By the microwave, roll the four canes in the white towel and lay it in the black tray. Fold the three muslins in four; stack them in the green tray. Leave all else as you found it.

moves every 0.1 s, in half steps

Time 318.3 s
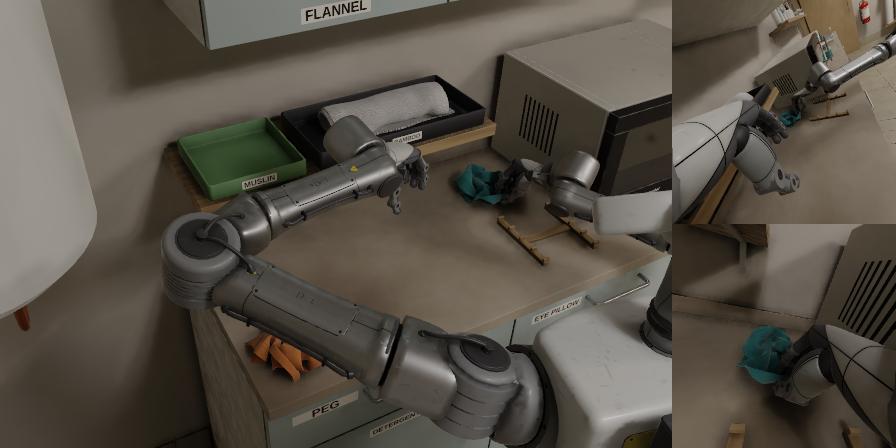C537 R602741596458589514489479597008t517540633i525563635m506564635r489564632e687711499 L534687520519597513446521418060t512487634i524411636m507411635r489410631e455647423

Rt504535482i497480491m499489495r500496500
Rt503528485i497483493
Rt502526486
Rt502525486i496482492m500495498r500498500
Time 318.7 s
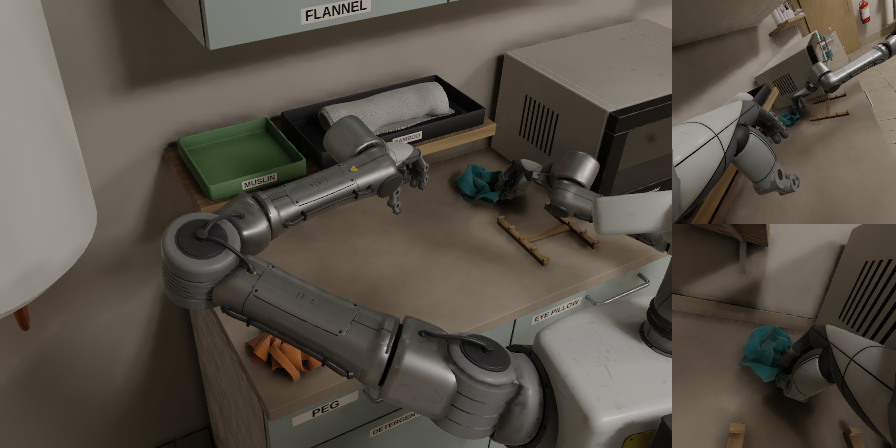C537 R602741596458589514489479597000t519550630i525561634m505558632r489560631e687711499 L534687520519597513446521418060t512487634i524411636m507411635r489410631e455647423

Rt503526486i496480491m500494498r500498500
Rt503526486r500498500
Rt503526486i499478491m500494498
Rt503527485r500499500
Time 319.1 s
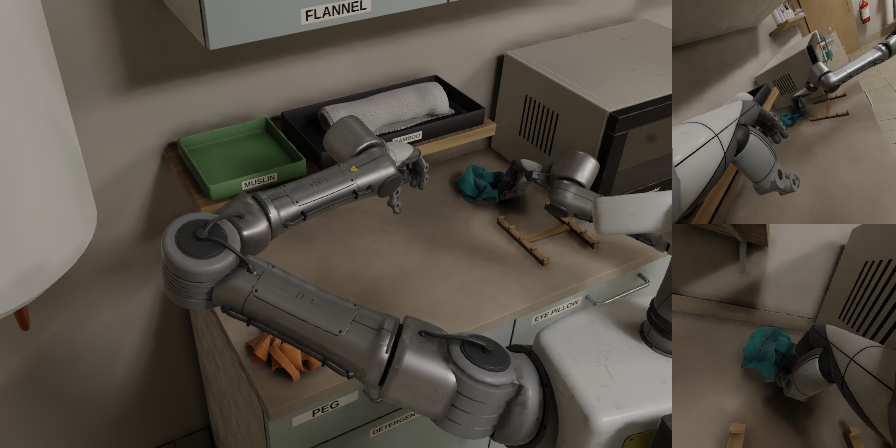C537 R602741596458589514489479597000t519550630i518563635m505555632r489557632e687711499 L534687520519597513446521418060t512487634i524411636m507411635r489410631e455647423

Rt503527485m501495498r500499500
Rt503527485i503476490
Rt503527485r500499500
Rt503527485i501475489m500494498r500499500
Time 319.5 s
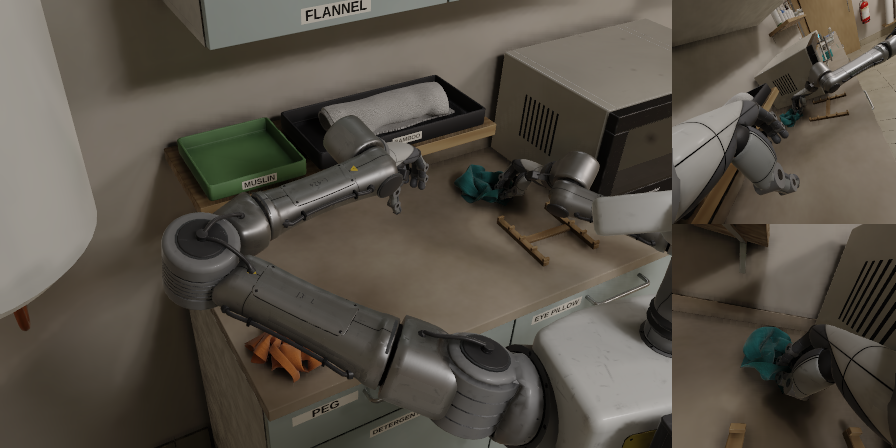C537 R601741596458589514489479597000t519551630i527560635m506557633r489557632e687711499 L534687520519597513446521418060t512487634i524411636m507411635r489410631e455647423

Rt503527485m499492497r500498500
Rt503527485i493479490
Rt503526485i496477489m500492496
Rt503527485m500492496r500499500
R501496498t503526485
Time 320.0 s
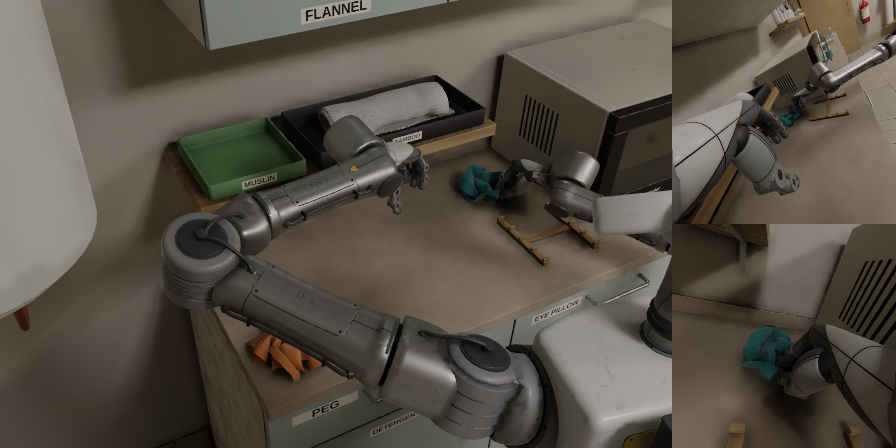C537 R602741596458589514489479597000t519553630i526561636m506556633r489555632e687711499 L534687520519597513446521418060t512487634i524411636m507411635r489410631e455647423

R501492498501498498500t503526485r500499500
R501486498501498496500t503526485i495476489m500492496
R499478497504498495500t503526485
R499470497506496494500t503527485
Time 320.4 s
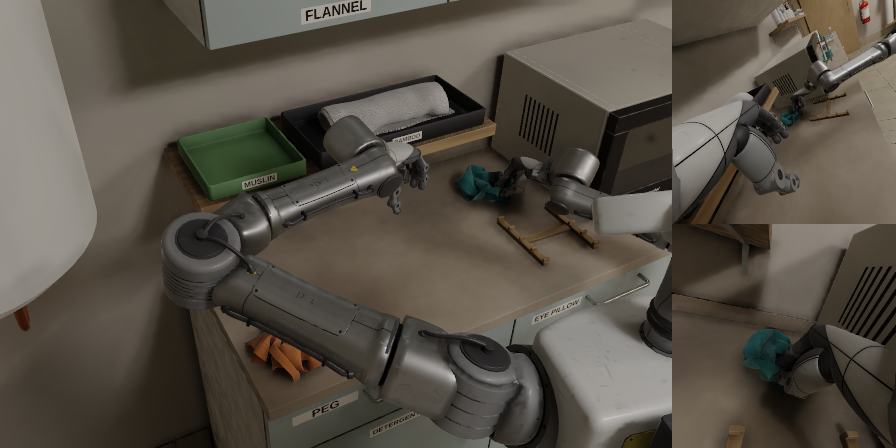C537 R601739596460590515487478597000t519553630i525561636m506556634r489554632e687710499 L534687520519597513446521418060t512487634i524411636m507411635r489410631e455647423

R498462499509494492500t503527484i495475488
R498456499509492492500t503527484
R496454499509492490500t503527484m499491496
R496452499511492491500t503527484r500499500
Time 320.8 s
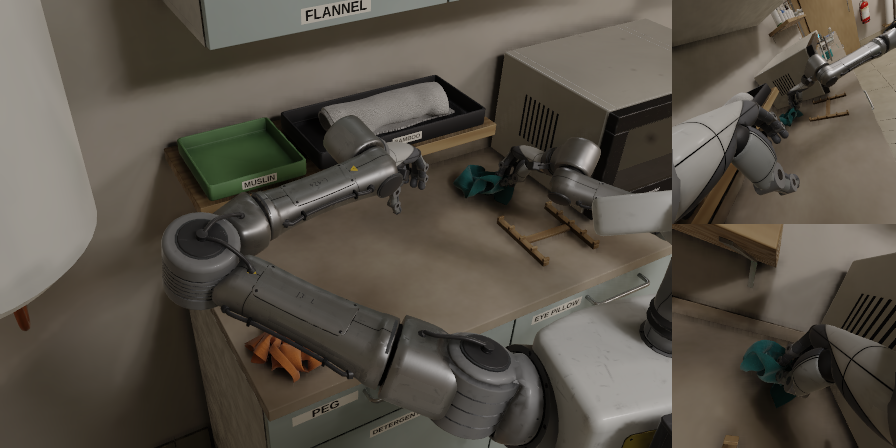C537 R601731596464591519481473594000t519553630i527561636m506556634r489554632e687705501 L534687520519597513446521418060t512487634i524411636m507411635r489410631e455647423

R496450499511494491500t503526484
R496450499511494491500t503526484
R496452499511494491500t503527484
R498458499509494492500t503526484
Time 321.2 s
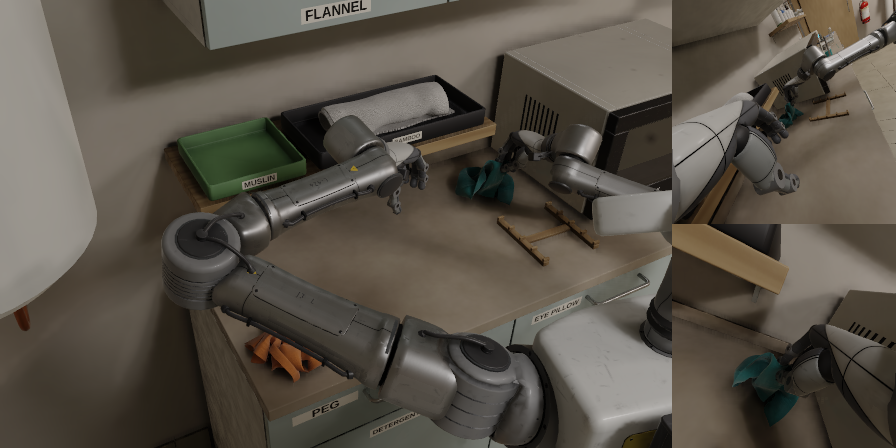C537 R600721597469592525475467591000t519553630i527561636m505554633r489553632e688700503 L534687520519597513446521418060t512487634i524411636m507411635r489410631e455647423

R498464499508494494500t503526484e499474508
R498468499508496496500t503526484
R501478498505498497500t503526484i493475489
R501486498503498497500t503526484
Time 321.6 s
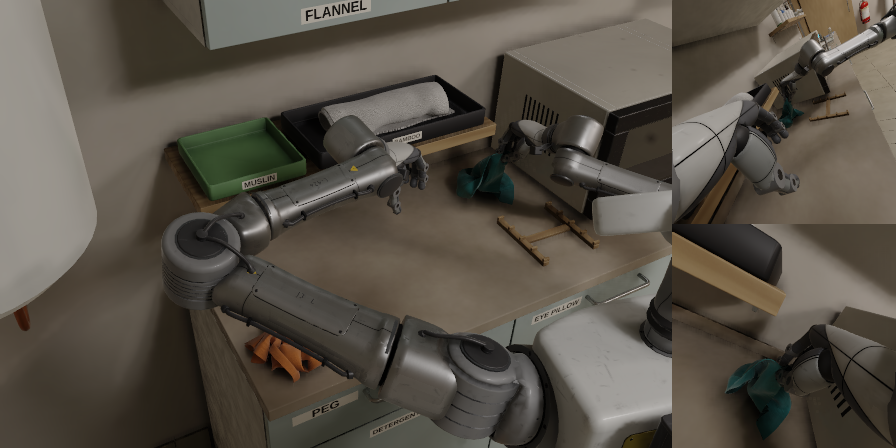C537 R600715597471592528471464588000t519553630i527561636m505554633r489553632e688696504 L534687520519597513446521418060t512487634i524411636m507411635r489410631e455647423

R501492498t503527484
Rt503527484i494475488
Rt503528484
Rt503528484i494475488m501492496
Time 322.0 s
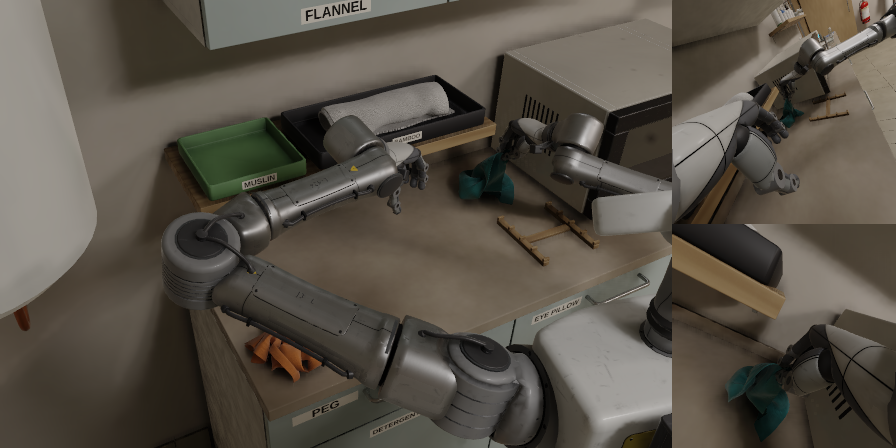C537 R600714597472592529470463588000t519553631i525561636m505554634r489553632e688696504 L534687520519597513446521418060t512487634i524411636m507411635r489410631e455647423

Rt503527484
Rt503528484r500499500
Rt503528483i494474487
Rt503528483
R501494496502500501500t503528483
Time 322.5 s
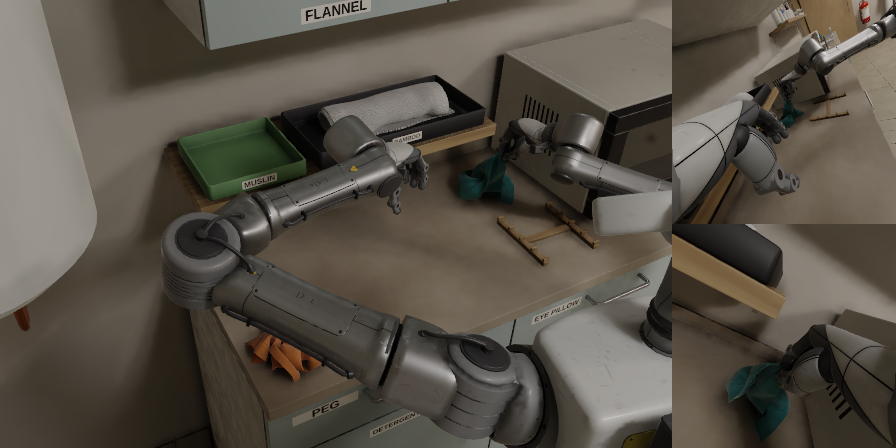C537 R600714597472592529470463588000t519554631i526561636m507555634r489552632e688696504 L534687520519597513446521418060t512487634i524411636m507411635r489410631e455647423

R503486497t503528483
R504476495504498499500t503528483
R504468495505494497500t503528483
R504462493507494498500t503528483
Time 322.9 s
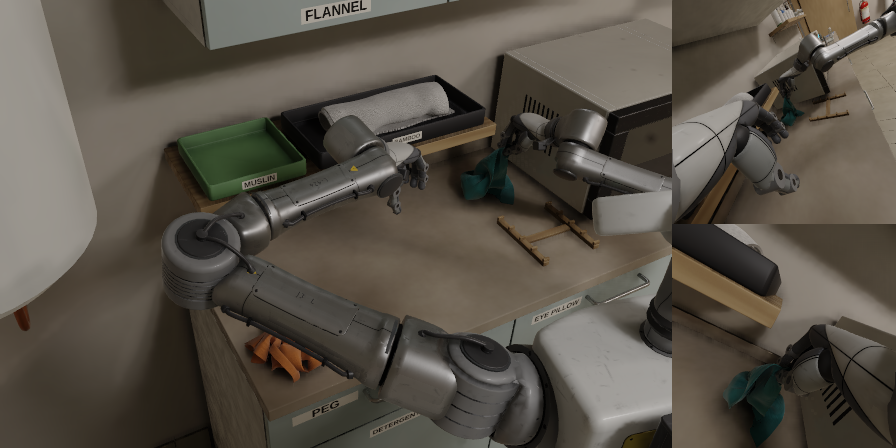C537 R600710597472591531467461586000t519554631i526561636m507555634r489552632e690694504 L534687520519597513446521418060t512487634i524411636m507411635r489410631e455647423

R507456492507494498500t503528483
R507452492507492498500t503528483
R507446492507492498500t503528483
R507444490509492499500t503528483
